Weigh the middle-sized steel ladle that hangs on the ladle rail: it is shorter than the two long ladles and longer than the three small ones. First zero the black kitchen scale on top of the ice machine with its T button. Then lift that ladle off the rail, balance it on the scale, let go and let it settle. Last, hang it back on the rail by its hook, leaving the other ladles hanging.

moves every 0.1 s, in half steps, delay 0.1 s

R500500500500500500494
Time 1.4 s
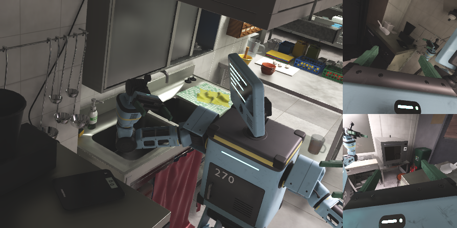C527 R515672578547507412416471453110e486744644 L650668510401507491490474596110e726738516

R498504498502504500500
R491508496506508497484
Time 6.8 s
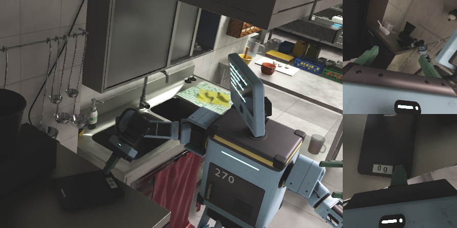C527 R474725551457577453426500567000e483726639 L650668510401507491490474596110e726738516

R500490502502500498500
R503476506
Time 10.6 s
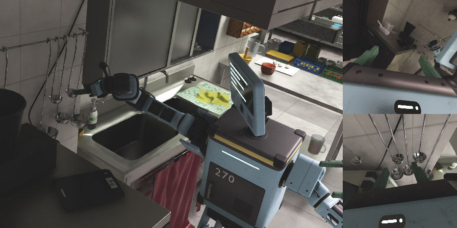C527 R427688642418543538541499591062e491710681 L650668510401507491490474596110e726738516

R485492531501512506500e499504504
R495496515e500500502
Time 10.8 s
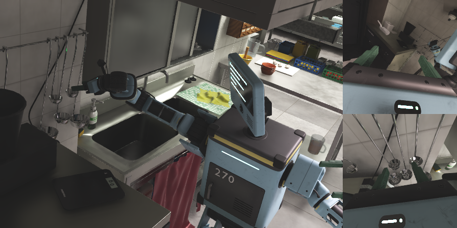C527 R426687646419541542545500589062e491710681 L650668510401507491490474596110e726738516

R499498504500502502503
hold
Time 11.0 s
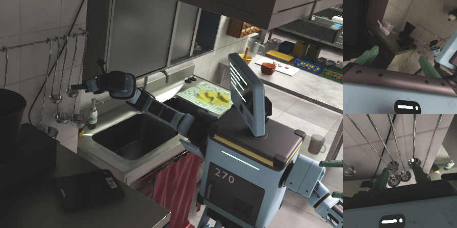C527 R425686647419541542546500589063e491710682 L650667510401506491490474596110e726738516

hold
hold
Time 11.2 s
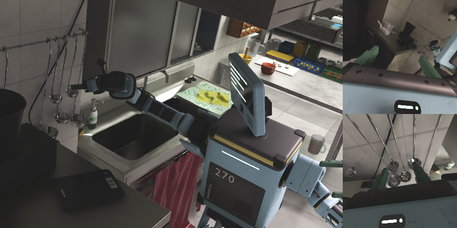C527 R425687647419540542546500589065e491710682 L650668510401507491490474596110e726738516

hold
hold
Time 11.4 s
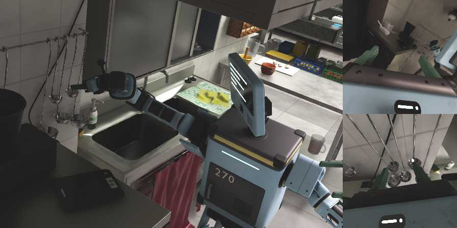C527 R425686647419540542546500589065e491710682 L650668510401507491490474596110e726738516

hold
R498502498
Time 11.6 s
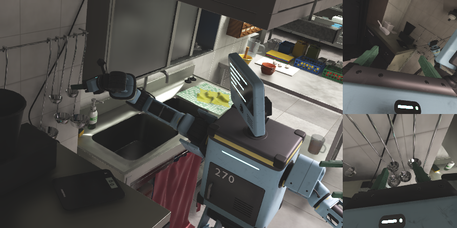C527 R425686647419540542546500589065e491710682 L650668510401507491490474596110e726738516

hold
hold
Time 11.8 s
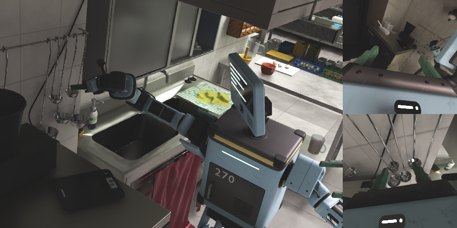C527 R425687647419540542546500589065e491710682 L650668510401507491490474596110e726738516

hold
R489500506500502500492
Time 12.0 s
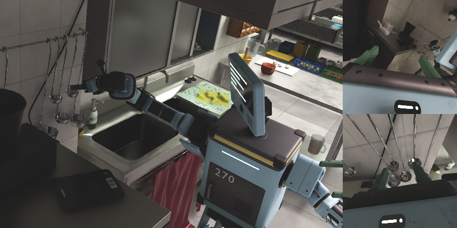C527 R425687646419540542546500589065e491710682 L650668510401507491490474596110e726738516

R474500515500506502477
R456504524502508502500
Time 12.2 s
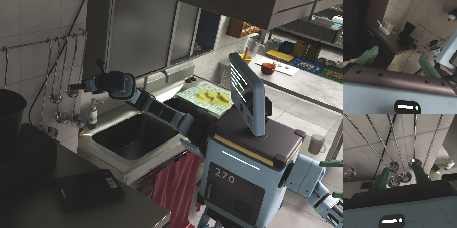C527 R422687648420540544548500588049e491710681 L650668510401507491490474596110e726738516

R444506530502510502486
R441510535503508504500
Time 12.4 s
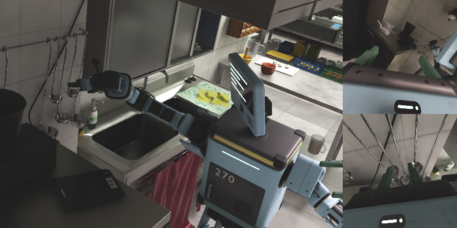C527 R418687650421539547551500586036e491710681 L650668510401507491490474596110e726738516

R443514535503506504500
R451516533
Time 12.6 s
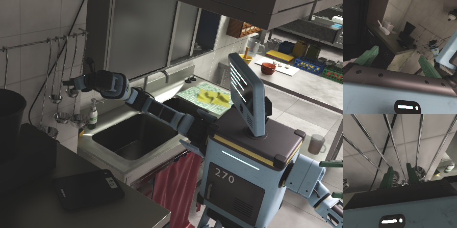C527 R411688654422538549553499585035e490710680 L650668510401507491490474596110e726738516

R458516528
R467514522
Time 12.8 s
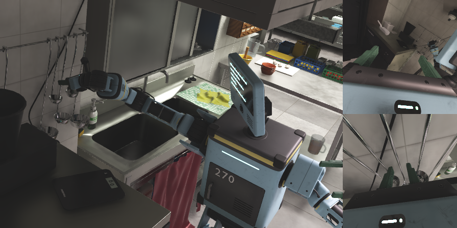C527 R406690657422538550554499584035e490710680 L650668510401507491490474596110e726738516

R478510514
R489506508
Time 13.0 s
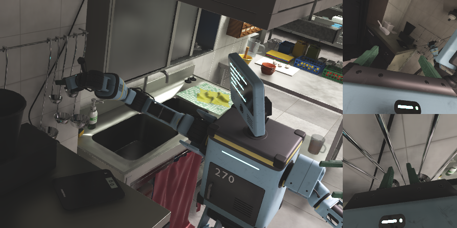C527 R402692660422538550554499584035e490711680 L650668510401507491490474596110e726738516

R496502503
hold
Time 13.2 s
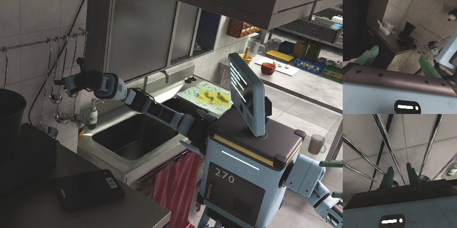C527 R402692660422538550554499584035e490711680 L650668510401507491490474596110e726738516

R500500498500500500465
R500500500
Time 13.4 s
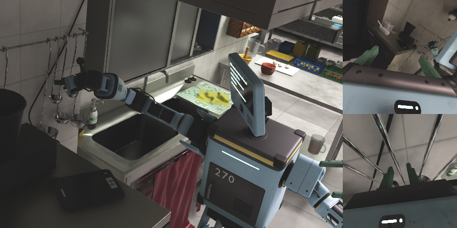C527 R402692660422538550554500584035e490711680 L650668510401507491490474596110e726738516

hold
hold
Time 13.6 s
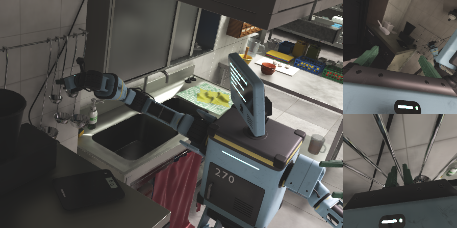C527 R402692660422538550554499584007e490711680 L650668510401507491490474596110e726738516

hold
hold
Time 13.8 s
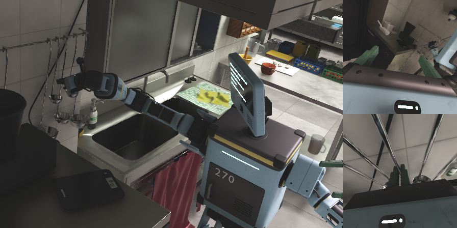C527 R402692660422538550554500584006e490711680 L650668510401507491490474596110e726738516

hold
hold
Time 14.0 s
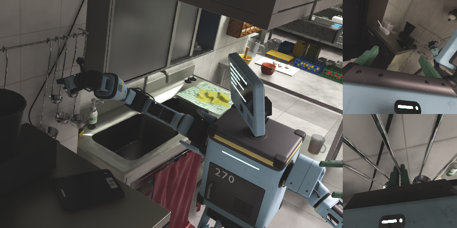C527 R402692660422538550554500584006e490711680 L650668510401507491490474596110e726738516

R500482498
R502466498
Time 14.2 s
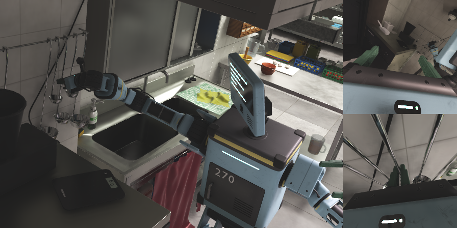C527 R402691660422538550554499584006e490711680 L650668510401507491490474596110e726738516

R511458492
R520458486e499478492
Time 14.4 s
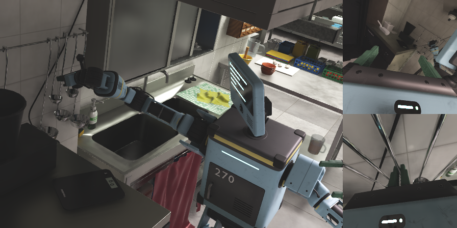C527 R403686659422538550554499584006e490709678 L650668510401507491490474596110e726738516

R539466469500498502500e499484496
R558476451500494500500e500492500
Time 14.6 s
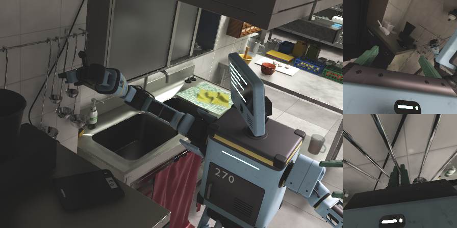C527 R407682657421537549553500585006e490707678 L650668510401507491490474596110e726738516

R568478437500488500500e501494496
R569470431500482500500e501488496
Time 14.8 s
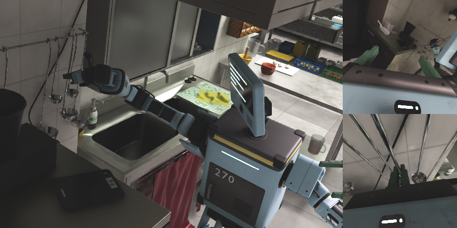C527 R412681652420537547551499586006e490707677 L650668510401507491490474596110e726739516

R567470423500476500500e501484492
R564472417500474500500e499480486
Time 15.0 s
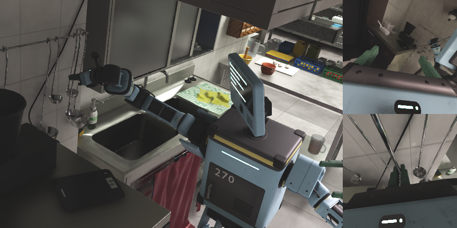C527 R420678644417537541544499590006e490705677 L650667510401507491490474596110e726738516

R561478412500472500500e501478484
R557482409500472500500e498476480
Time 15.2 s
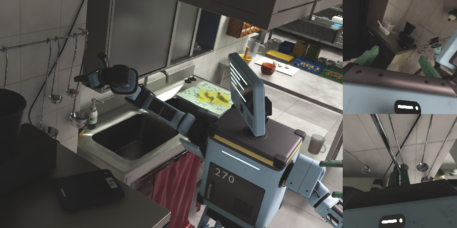C527 R429674632412537530532499595006e490702675 L650668510401507491490474596110e726738516

R554486405500470500500e500474476
R551488401500468500500
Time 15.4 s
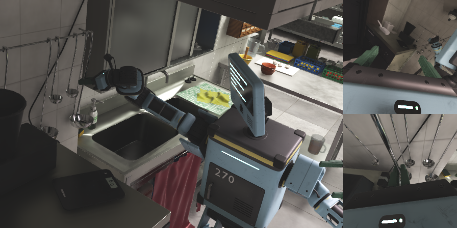C527 R433673625410537523524499597006e490701674 L650668510401507491490474596110e726738516

R549490400500468500500
R547490398500468500500
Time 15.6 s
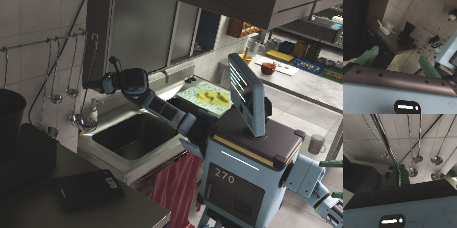C527 R439672614408537512512499599006e490698671 L650668510401507491490474596110e726738516

R546492396500468500500
R547492398500468500500
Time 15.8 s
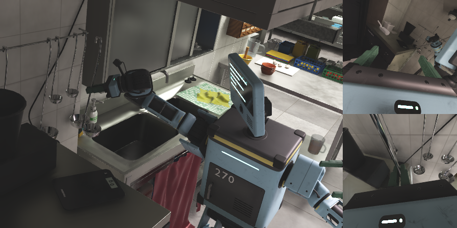C527 R444671603407537501500499600006e490695667 L650668510401507491490474596110e726738516

R547492398500468500500
R547492398500468500500e501474459
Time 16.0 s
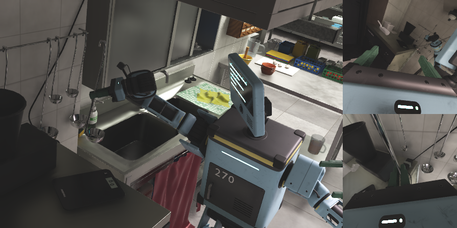C527 R451670589408537487485499599006e489692660 L650668510401507491490474596110e726738516

R542494397500468500500e503474459
R538494396498468500500e505480459
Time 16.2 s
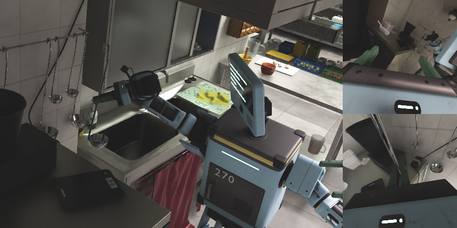C527 R456669578410537476474499596006e490689655 L650668510401507491490474596110e726738516

R530496393500466500500
R521494391500464500500
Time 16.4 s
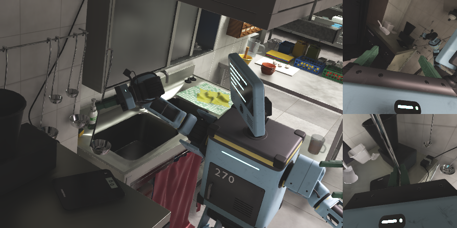C527 R460669566414537465462500592006e490687650 L650668510401507491490474596110e726738516

R508500389500464500500
R498500389500464500500
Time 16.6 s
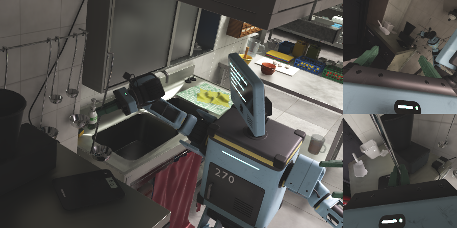C527 R461668553420537454450499586006e490687644 L650668510401507491490474596110e726738516

R486502391500464500500
R477504394498464502500e502504455
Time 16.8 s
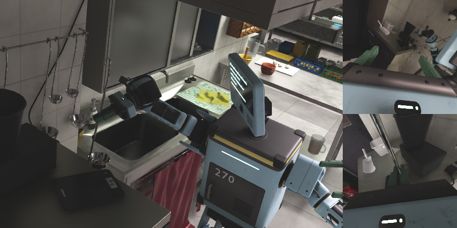C527 R461668544425538446441499581006e491687641 L650668510401507491490474596110e726738516

R475508405498470502500
R478510421498476500500
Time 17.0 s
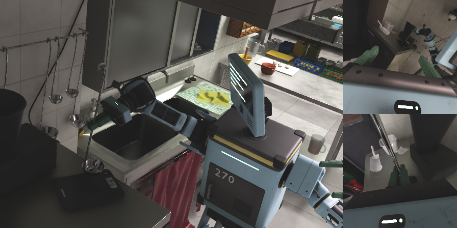C527 R458670530434537435430499571006e491688633 L650668510401507491490474596110e726738516

R484512444498484500500
R488518468500494502500
